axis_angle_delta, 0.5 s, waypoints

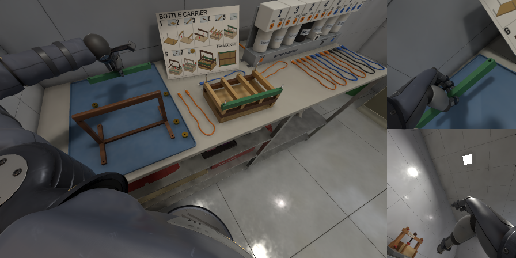R 417 18 788, 98 20 -2, 1 5 100, 96, tips 15 -12 123, 21 106 124, 4 106 125, -13 107 122, -28 104 102. L 533 587 115, 13 13 -98, -71 -68 -18, 13, tips 16 -30 125, 21 -58 126, 4 -57 126, -12 -54 122, -27 -53 109. Base. Head 25 55. Camera 115 30 524, 52 24 -82, 42 -91 0

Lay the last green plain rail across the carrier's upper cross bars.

right position: 0.0 0.0 0.0; index: 0.0 0.0 0.0; ring: 0.0 0.0 0.0
left position: 0.0 -14.2 2.2; rotation: -0.65 0.62 -0.44 1.3; gripper: 0.0; thumb: -0.1 -0.8 -0.2; index: 0.0 0.4 -0.1; middle: 0.0 0.2 -0.1; ring: 0.0 0.2 -0.1; little: 0.0 0.0 0.0
base: 0.0 0.0 0.0
head: 0.1 -0.1
